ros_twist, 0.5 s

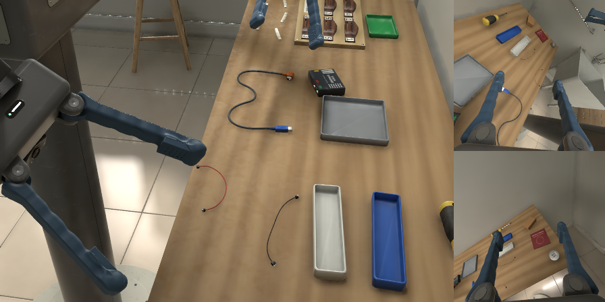R 417 -516 287, 85 -7 -52, -25 -92 -29, 124. L 476 59 208, 8 -80 -60, -81 -40 43, 113. Camera 545 -831 607, -16 78 -60, 98 20 0

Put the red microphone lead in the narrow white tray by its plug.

right_twist: {linear: {x: 0.000, y: 0.000, z: 0.000}, angular: {x: 0.00, y: 0.00, z: 0.00}}
right_gripper: {position: 0.124}
left_twist: {linear: {x: -0.065, y: -0.077, z: -0.060}, angular: {x: 0.38, y: 0.32, z: 0.41}}
left_gripper: {position: 0.047}
